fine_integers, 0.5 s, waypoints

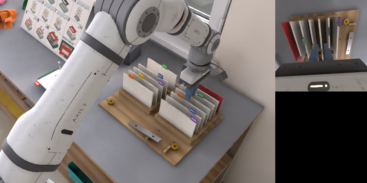R 660 -112 153, 0 -1 -100, -99 17 -1, 16. Camera -30 -309 826, 62 36 -70, 56 -83 6
65959,-11220,15304,20255,-24002,117,1589

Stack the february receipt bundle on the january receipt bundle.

65933,-11267,10881,20290,-24012,17,1589
